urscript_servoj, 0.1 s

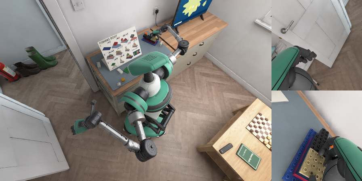R joints 84 108 -76 74 123 -56 -44, 396 -691 64, 2 0 -100, 100 4 2, 33, tips 16 14 111, 15 79 112, 6 44 68, -10 40 60, -21 40 54. L joints 95 145 -43 131 104 -83 33, 245 499 266, 0 1 -100, -77 -64 0, 96, tips 15 12 123, 21 -106 124, 4 -106 125, -13 -107 122, -28 -104 102. Torso joints 145. Base. Camera -73 468 1054, 23 -41 -88, -83 -56 4
servoj([1.4712, 1.8785, -1.3317, 1.2994, 2.1414, -0.9741, -0.7647]) # right
rq_move(168) # right
set_thumb([0.016, 0.014, 0.111]) # right
set_index([0.015, 0.079, 0.112]) # right
set_middle([0.006, 0.044, 0.068]) # right
set_ring([-0.010, 0.040, 0.060]) # right
set_little([-0.021, 0.040, 0.054]) # right
servoj([1.6577, 2.5301, -0.7429, 2.2810, 1.8220, -1.4522, 0.5799]) # left
rq_move(0) # left
set_thumb([0.015, 0.012, 0.123]) # left
set_index([0.021, -0.106, 0.124]) # left
set_middle([0.004, -0.106, 0.125]) # left
set_ring([-0.013, -0.107, 0.122]) # left
set_little([-0.028, -0.104, 0.102]) # left
set_torso([0.145])
set_base([0.000, 0.000, 0.0000])

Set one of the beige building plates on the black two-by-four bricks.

servoj([1.4468, 1.9545, -1.3310, 1.4649, 2.1028, -0.8988, -0.6446]) # right
rq_move(217) # right
set_thumb([0.016, 0.023, 0.109]) # right
set_index([0.016, 0.072, 0.110]) # right
set_middle([0.006, 0.044, 0.066]) # right
set_ring([-0.010, 0.042, 0.057]) # right
set_little([-0.021, 0.041, 0.052]) # right
set_base([0.000, 0.000, 0.0002])
